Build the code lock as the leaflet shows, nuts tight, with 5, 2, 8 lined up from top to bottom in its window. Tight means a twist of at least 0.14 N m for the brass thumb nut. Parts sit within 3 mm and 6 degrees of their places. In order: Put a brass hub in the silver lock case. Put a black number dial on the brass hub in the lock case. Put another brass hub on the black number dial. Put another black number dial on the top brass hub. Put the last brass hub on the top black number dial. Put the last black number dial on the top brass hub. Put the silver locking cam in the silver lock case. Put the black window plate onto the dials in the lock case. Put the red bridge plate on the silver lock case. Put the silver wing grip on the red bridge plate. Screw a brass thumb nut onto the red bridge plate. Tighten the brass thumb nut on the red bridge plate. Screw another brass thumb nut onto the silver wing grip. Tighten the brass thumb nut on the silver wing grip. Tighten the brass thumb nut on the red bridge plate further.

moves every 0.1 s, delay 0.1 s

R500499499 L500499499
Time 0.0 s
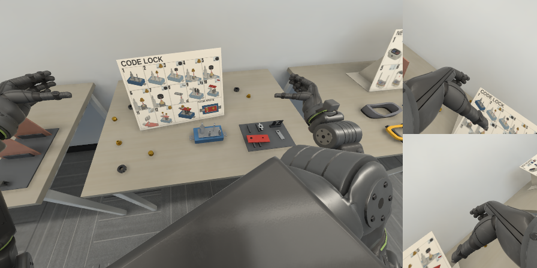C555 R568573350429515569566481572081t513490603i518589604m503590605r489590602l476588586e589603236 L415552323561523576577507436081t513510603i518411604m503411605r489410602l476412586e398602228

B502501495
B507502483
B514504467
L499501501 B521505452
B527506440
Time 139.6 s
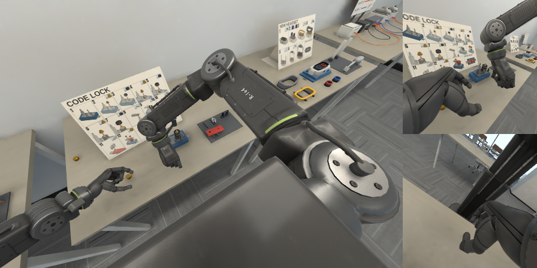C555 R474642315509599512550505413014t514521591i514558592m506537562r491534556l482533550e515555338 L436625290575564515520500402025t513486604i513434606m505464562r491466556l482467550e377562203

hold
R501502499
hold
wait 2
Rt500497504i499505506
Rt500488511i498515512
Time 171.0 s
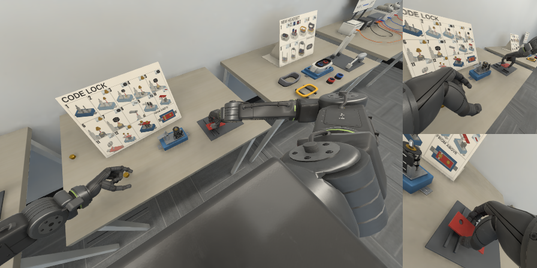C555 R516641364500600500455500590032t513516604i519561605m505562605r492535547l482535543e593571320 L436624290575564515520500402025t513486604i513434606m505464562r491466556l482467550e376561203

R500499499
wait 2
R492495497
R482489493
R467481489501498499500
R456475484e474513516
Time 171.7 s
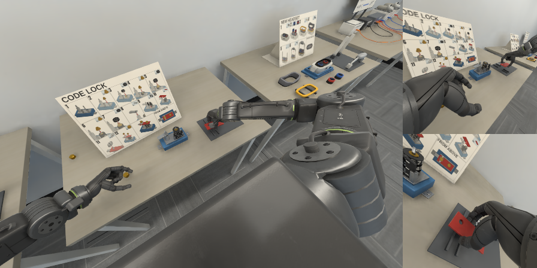C555 R511639363500600500455500589032t513516604i519561605m505562605r492535547l482535543e591572321 L436624290575564515520500402025t513486604i513434606m505464562r491466556l482467550e376561203

R444471481501497498500e464517521
R437469479501497498500e454520524
R433471477501496498500e445521525
R431474476501496498500e437512527
R430478476501496498500e432500528
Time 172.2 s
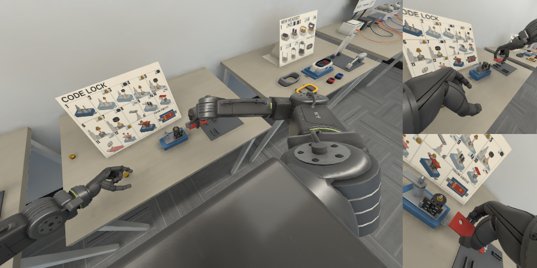C555 R486627355503600501451500587032t513516604i519561605m505562605r492535547l482535543e573579330 L436624290575564515520500402025t513486604i513434606m505464562r491466556l482467550e377561203

R432483476501496498500e429487528
R442489480e437480523
R455495484501498499500e449482516
R473502490e468487509
R487508495e483492505
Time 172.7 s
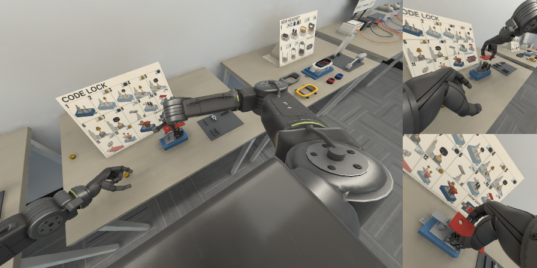C555 R464624347505600503448501585032t513516604i519561605m505562605r492535547l482535543e550574339 L436624290575564515520500402025t513486604i513434606m505464562r491466556l482467550e377561203

R497508498e493494503
Re496494502
hold
Re498493502
hold
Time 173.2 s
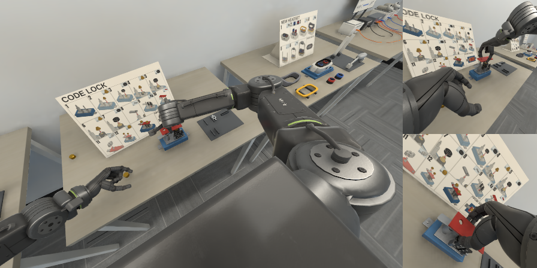C555 R463626347505600503448500585032t513516604i519561605m505562605r492535547l482535543e548572340 L436624290575564515520500402025t513486604i513434606m505464562r491466556l482467550e377561203

hold
hold
hold
R501503500e498497501
R501507500e497496501
R501510500500499500500e495496501
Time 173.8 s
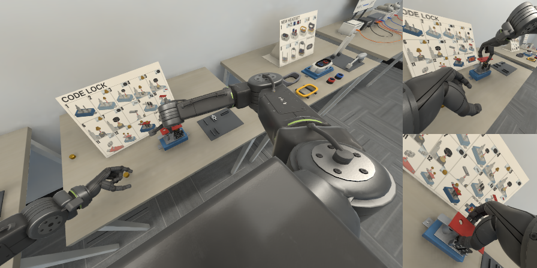C555 R463627347505600503448500585032t513516604i519561605m505562605r492535547l482535543e547570340 L436624290575564515520500402025t513486604i513434606m505464562r491466556l482467550e377561203

R501510499e496496501
R501508499
R501506499
R501504500
R501504500
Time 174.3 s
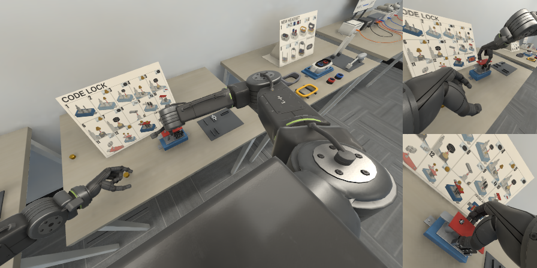C555 R463631347505600503447500585032t513516604i519561605m505562605r492535547l482535543e547569340 L436624290575564515520500402025t513486604i513434606m505464562r491466556l482467550e377561203

hold
hold
R501500499
R501500499
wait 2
R501502499
R502503499
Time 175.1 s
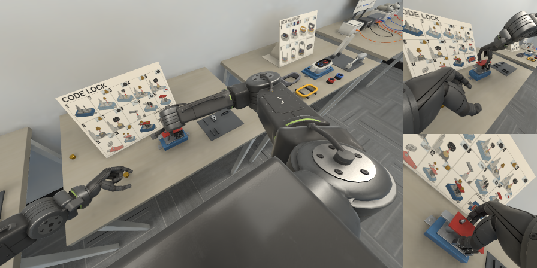C555 R463631347505600503447500585032t513516604i519561605m505562605r492535547l482535543e547570340 L436624290575564515520500402025t513486604i513434606m505464562r491466556l482467550e377561203

R502505499500501499500i500488498r500501500
R502505500
hold
hold
hold
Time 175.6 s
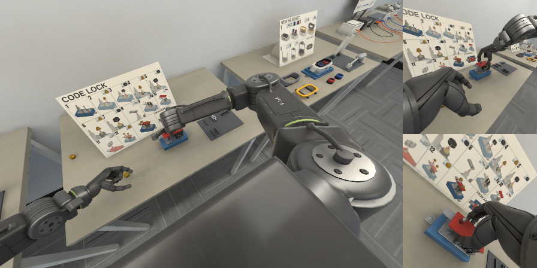C555 R464633347506600503448501585032t513516604i521561605m505562605r492536547l482535543e546571340 L436624290575564515520500402025t513486604i513434606m505464562r491466556l482467550e377561203

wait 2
Rt501512498i499494499m500494498
Rt500501500i500499500m500499500
Rt500499500i500501500m500501500
R501500499t500499500i500502500m500502500
Rt500499500i500503500m500502500
Rt500498500i500503500m500503500
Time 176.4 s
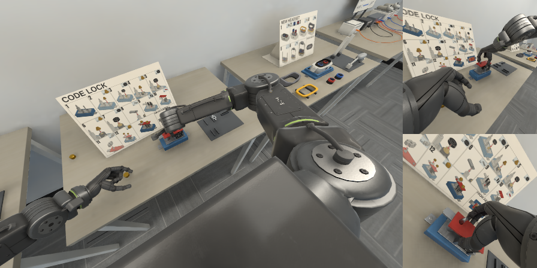C555 R464633347506600503448501585037t512514604i521564606m505564605r492536547l482535543e546571340 L436624290575564515520500402025t513486604i513434606m505464562r491466556l482467550e377561203

Rt500496500i500504500m500504500r500500501l500500502
Rt500497500r500498505l500499503
Ri499502500r500499504l500499505
hold
Rr500500502
